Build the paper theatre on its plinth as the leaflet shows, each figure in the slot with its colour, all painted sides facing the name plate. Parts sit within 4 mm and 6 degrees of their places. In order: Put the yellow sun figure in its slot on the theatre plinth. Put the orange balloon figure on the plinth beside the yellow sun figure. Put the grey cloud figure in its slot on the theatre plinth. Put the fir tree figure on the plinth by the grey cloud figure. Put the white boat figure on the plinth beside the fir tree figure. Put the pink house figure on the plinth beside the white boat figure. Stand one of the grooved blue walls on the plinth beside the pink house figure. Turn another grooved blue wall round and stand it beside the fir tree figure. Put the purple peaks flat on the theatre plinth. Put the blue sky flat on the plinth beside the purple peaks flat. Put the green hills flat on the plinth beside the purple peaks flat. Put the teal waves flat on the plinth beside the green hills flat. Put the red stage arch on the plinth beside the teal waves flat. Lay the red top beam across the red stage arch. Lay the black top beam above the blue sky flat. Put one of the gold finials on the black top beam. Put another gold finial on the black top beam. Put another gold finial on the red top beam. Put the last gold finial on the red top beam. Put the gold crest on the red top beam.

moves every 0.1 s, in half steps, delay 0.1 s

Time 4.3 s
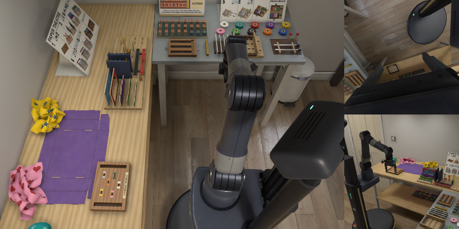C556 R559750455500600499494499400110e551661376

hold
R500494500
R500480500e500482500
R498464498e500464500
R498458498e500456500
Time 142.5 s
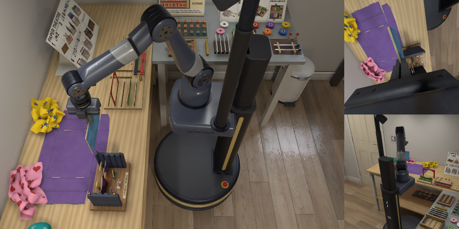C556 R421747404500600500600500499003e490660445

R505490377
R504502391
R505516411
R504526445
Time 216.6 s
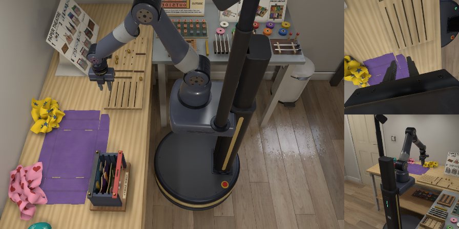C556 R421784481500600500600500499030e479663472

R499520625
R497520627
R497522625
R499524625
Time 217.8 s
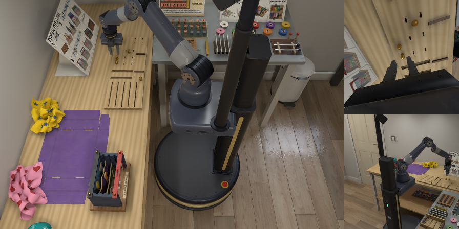C556 R420804559500600499600500499030e470689516

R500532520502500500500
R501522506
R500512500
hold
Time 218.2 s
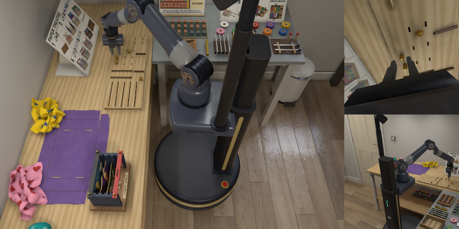C556 R420810564500600499600500499030e468696521

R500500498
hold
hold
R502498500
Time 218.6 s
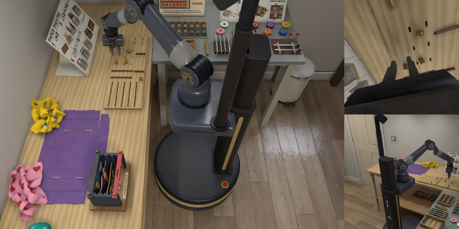C556 R420811564500600499600500499030e468696521

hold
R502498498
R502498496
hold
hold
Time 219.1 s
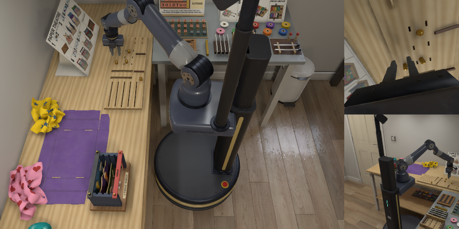C556 R420810564500600499600500499030e468696521

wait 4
R512484495
R525472487
R550476475
R567492465
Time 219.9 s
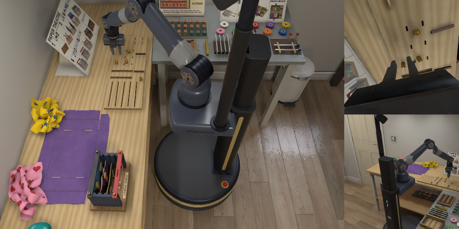C556 R423808562500600500600500499030e470692520

R559506470
R540516480
R521518490
R510514497
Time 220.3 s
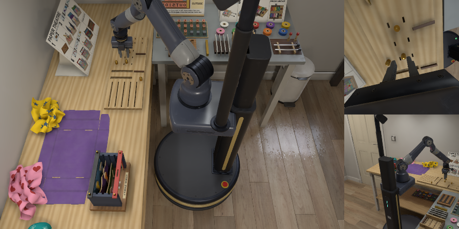C556 R434808556500600500600500499030e474685518

hold
hold
R500498498
hold
hold
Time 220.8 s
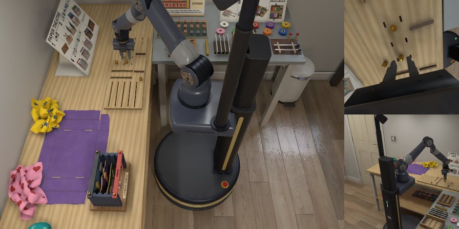C556 R435810556500600499600500499030e474686519

hold
R500514498502498500500
R500528498
R500534498
R500532500
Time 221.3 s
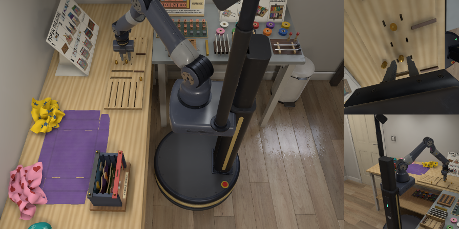C556 R435814556500600500600500500030e473688520

R502522498
R502512498500500500500
R502504500
hold
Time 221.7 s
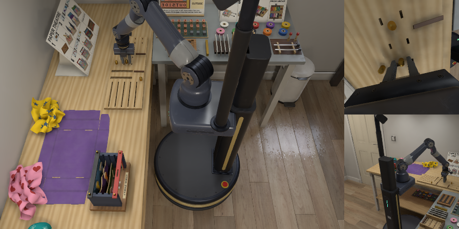C556 R435819556501600500600499500030e471692521

R500500500500500500470
hold
hold
hold
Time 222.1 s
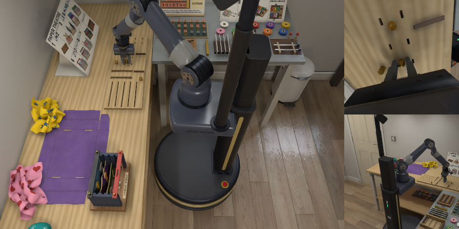C556 R435819556501600500600499500020e471692521

hold
hold
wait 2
R502482500
R501466494
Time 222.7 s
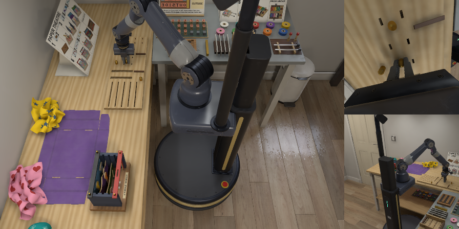C556 R435819556501600500600499500014e471692521

R501454470
R497452438
R494450406
R494450384
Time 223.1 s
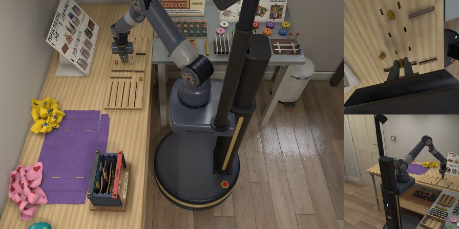C556 R434809547501600500600499500014e473684515

R493452376
R493458376
R490460372
R490462370
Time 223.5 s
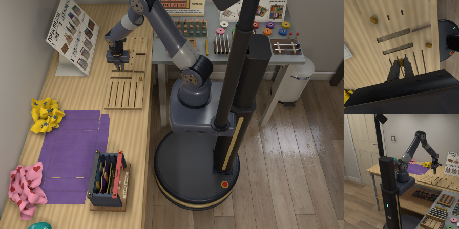C556 R432799520501600501600499500014e474672498

R492464370498500502500
R492464372
R490466372
R490468372
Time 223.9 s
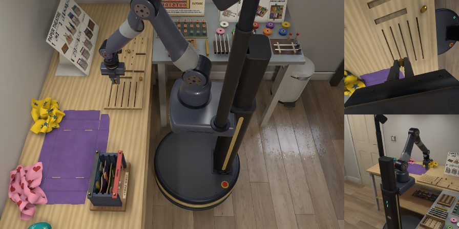C556 R430791492500600501600500500014e478664481

R492468368
R492468370498502500500
R490468370
R490472372
